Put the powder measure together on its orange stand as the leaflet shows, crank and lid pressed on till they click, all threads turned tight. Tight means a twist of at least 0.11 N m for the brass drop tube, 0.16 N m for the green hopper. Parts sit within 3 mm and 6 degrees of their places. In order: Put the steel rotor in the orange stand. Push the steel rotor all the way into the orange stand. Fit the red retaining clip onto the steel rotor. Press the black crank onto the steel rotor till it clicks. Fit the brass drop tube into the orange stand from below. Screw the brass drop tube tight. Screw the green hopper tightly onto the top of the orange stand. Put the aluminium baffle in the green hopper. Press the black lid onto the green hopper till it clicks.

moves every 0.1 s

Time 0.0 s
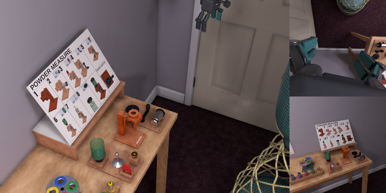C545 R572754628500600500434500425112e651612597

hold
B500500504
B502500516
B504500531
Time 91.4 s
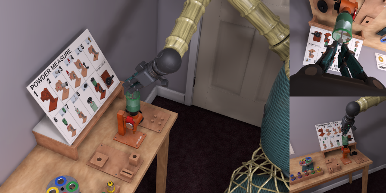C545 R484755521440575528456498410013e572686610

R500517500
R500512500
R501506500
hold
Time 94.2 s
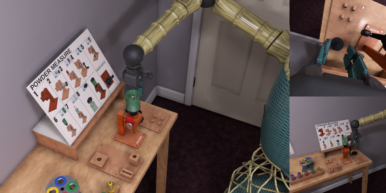C545 R486805559500600500456500410050e568727645

R500515500500500500500
R500506500
hold
hold
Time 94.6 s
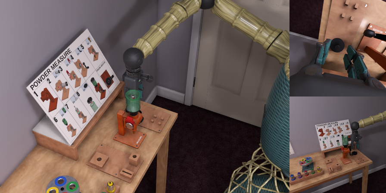C545 R486808559500600500456500410050e567729645

R497511501500500500482
R493523502
R493528502
R494527501
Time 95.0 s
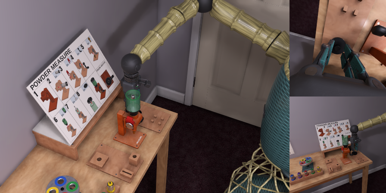C545 R483818560501600500456500410032e565733644

R497523501
R499518500
R500510500
hold
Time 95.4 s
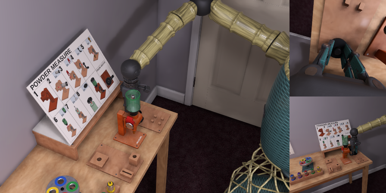C545 R482824560500600500456500410032e564737644

hold
hold
R500500500500500500477
hold
hold
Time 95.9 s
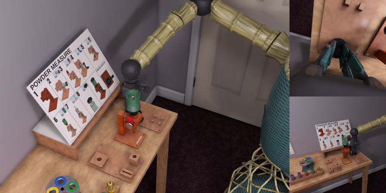C545 R483824560500600500456500410016e564737644

hold
R500498500
R500488500
R500474500
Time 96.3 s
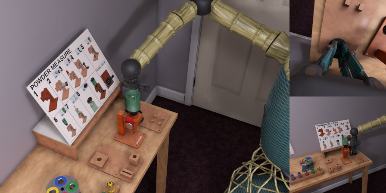C545 R482823560500600500456500410016e564736644

R501459500
R501450500
R501446499
R501445496
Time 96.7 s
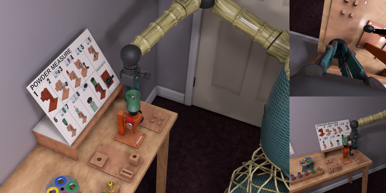C545 R483802560500600499456500410016e568726644

R502445493
R504446490500500500500
R505447486
R507448482
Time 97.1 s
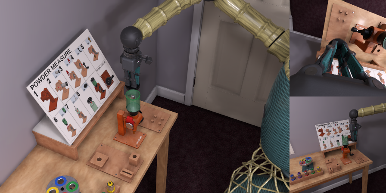C545 R484778556500600499456499410016e570715641

R508449479
R507451476
R505462471
R503476467
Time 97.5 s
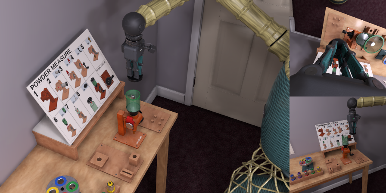C545 R487757545500600499456499410016e571705633

R500488470
R499495477
R499499487
R500500496
